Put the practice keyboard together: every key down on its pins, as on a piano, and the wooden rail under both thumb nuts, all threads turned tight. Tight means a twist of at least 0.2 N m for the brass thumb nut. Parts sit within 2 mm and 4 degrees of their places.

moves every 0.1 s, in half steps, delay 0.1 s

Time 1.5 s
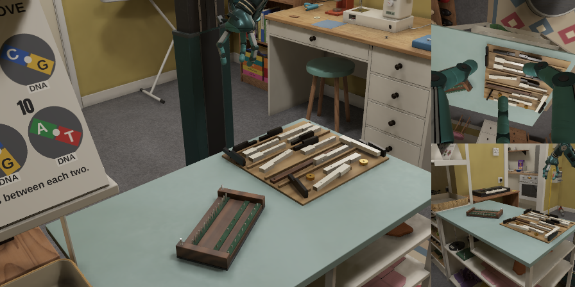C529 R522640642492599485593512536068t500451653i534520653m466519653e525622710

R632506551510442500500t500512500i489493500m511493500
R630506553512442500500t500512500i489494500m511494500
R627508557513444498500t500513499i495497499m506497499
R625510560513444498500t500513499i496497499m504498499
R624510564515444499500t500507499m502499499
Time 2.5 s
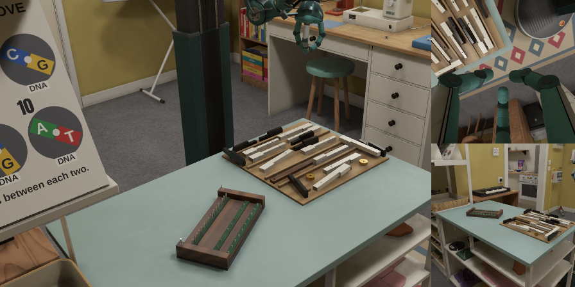C529 R579642671496600502527499596028t500475652i518511652m482511652e542621720

R544502515502476498500t500509496i488493494m512493494
R527502508502484498500t500501500i501500500m499500500
R511502504
Ri507504503m493504503
hold
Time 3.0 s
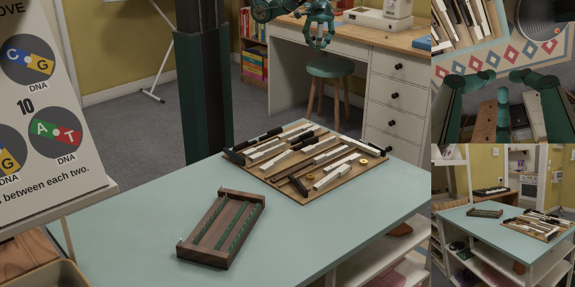C529 R586642673496600503515498599027t500478652i519511652m482511652e545620720

hold
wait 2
R500504498
hold
R500504500
hold
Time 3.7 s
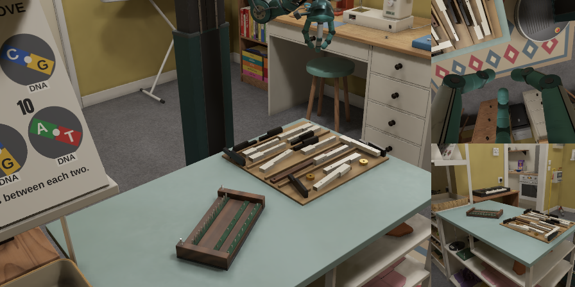C529 R586643673496600503516498599029t500477652i520511652m480511652e544620720

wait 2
B500500496
B500500488
B500500479
R498502498 B500500471
B500500463
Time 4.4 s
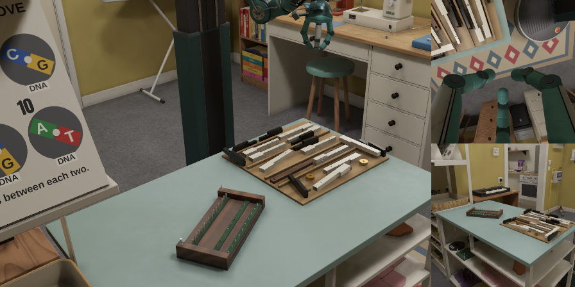C529 R582643670496600503519498598029t500477652i520511652m480511652e543620718

B500500456
R498502500 B500500449
B500500443
B500500436
B500500430
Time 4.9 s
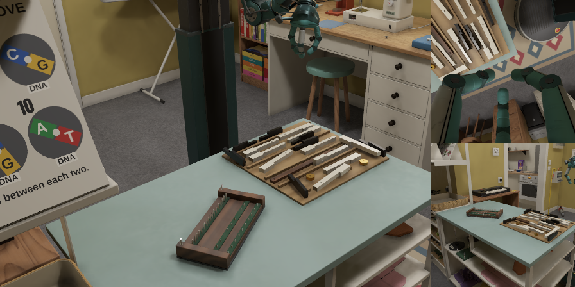C529 R566643657497600504536498593029t500477652i520511652m480511652e535620711

B500500426
R498502498 B500500422
B500500418
B500500415
R500502500498502501500 B500500412
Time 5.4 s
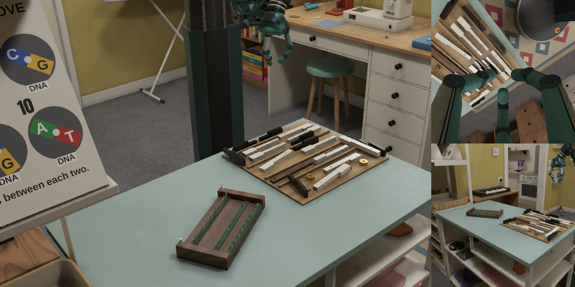C529 R537643643498600505560497580029t500477652i520511652m480511652e521620703

B500500412
R500502500500500500500 B500500410
B500500412
B500500413
B500500415
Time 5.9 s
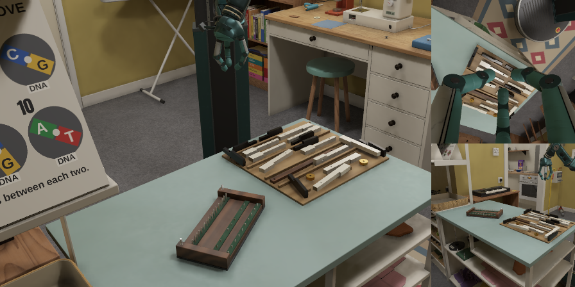C529 R500643637499600505582498557029t500477652i520511652m480511652e504620700

B500500417
R501502502 B500500420
B500500424
B500500429
B500500435
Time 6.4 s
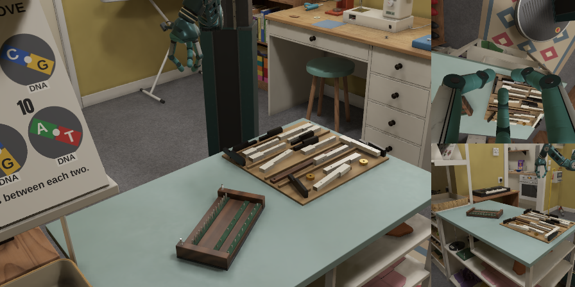C529 R467643642501600505595498531029t500477652i520511652m480511652e489620701

B500500441
R501502498 B500500448
B500500454
B500500462
B500500470
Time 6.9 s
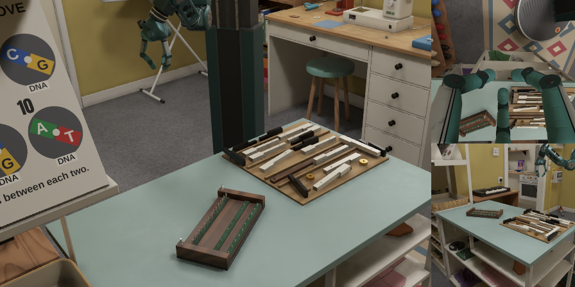C529 R447643651502600504599498513029t500477652i520511652m480511652e480620704

R503502499 B500500478
B500500485
hold
B507500499
B519500501
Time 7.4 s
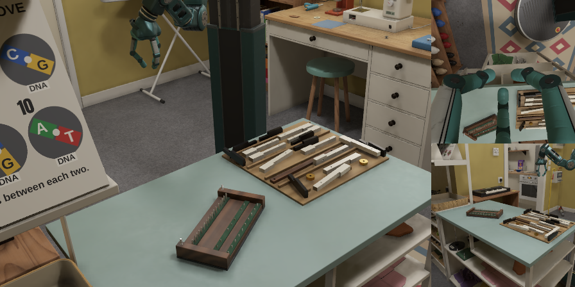C529 R441642654502600504600498507029t500477652i520511652m480511652e477620704

B533500501
B544500501
B555500501
B562500500
B567500500
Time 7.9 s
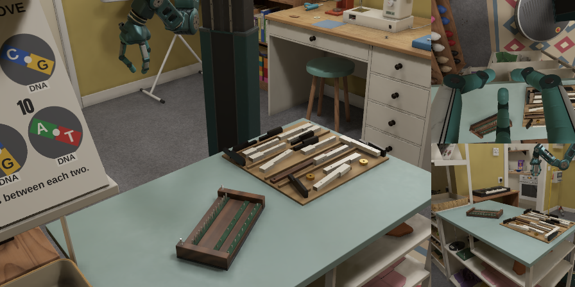C529 R430642637502600504600498507029t500477652i520511652m480511652e464620685

B567500500
B565500501
B559500501
B551500500
B541500500
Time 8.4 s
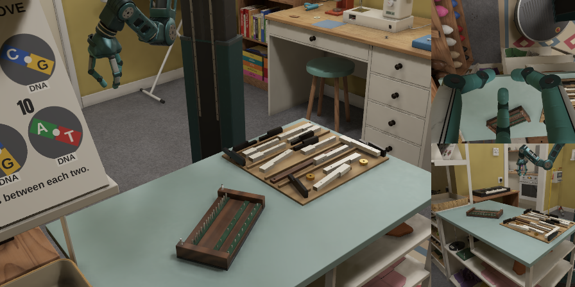C529 R411643610502600505600498507029t500477652i520511652m480511652e447620659

B529500500
B515500500
B504500503
B500500509
B500500518
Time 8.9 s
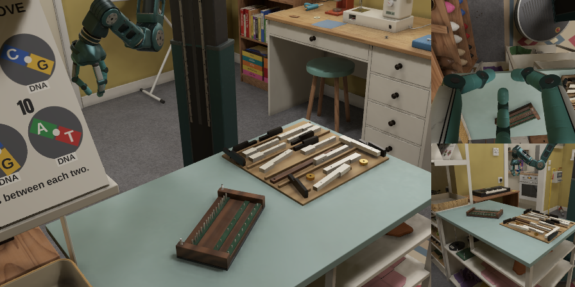C529 R406643601502600505600498507029t500477652i520511652m480511652e443620652

B501500527
B502500535
R501504494 B503500543
R502504496500498500500 B504500551
B504500558
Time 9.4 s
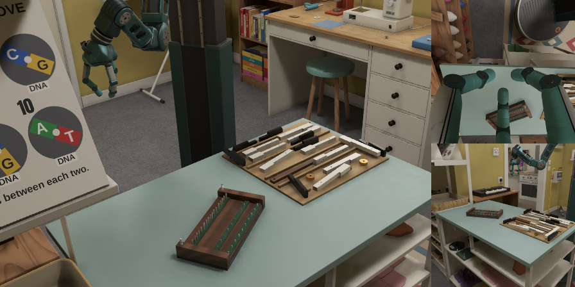C529 R418643594501600505598498519029t500477652i520511652m480511652e449620649

B504500564
R502500501 B504500570
B505500575
B506500580
B506501583
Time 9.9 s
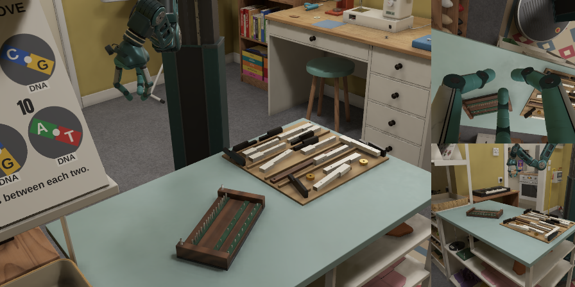C529 R445642584500600505590498543029t500477652i520511652m480511652e462620644

B506501586
R501502502 B506501588
B506501588
B506501588
B506501588
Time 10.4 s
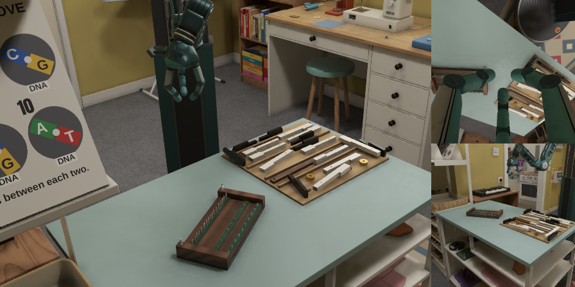C529 R481642580499600505573498568029t500477652i520511652m480511652e479620643

B505501585
B505501583
B505501579
B505501575
B505501569
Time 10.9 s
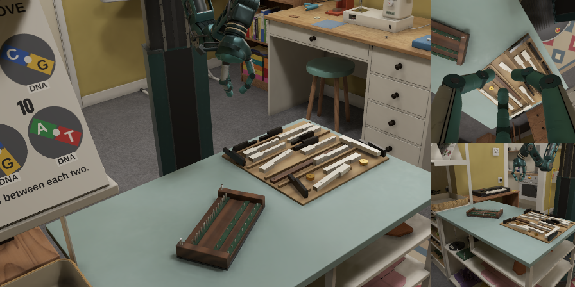C529 R515642587497600504550498587029t500477652i520511652m480511652e494620646

B504501564
B504501558
B503500551
B503500543
B502500535
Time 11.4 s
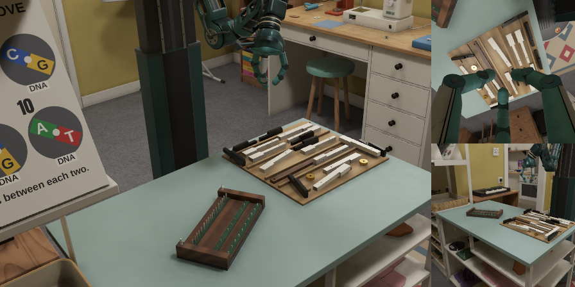C529 R537643598497600503531498595029t500477652i520511652m480511652e504620651

R498502498 B502500527
B501500519
B500500510
R498502500
R498502500
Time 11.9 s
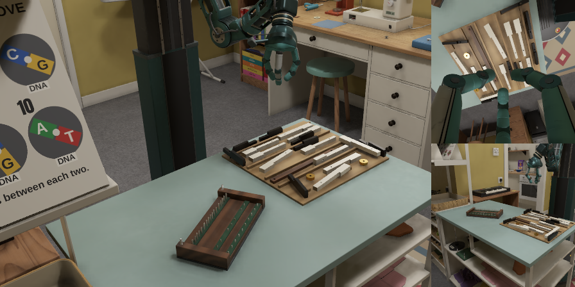C529 R544643602496600503523498597029t500477652i520511652m480511652e506620653

hold
hold
R500502498
R495502493500502500500
R491502489500506500500
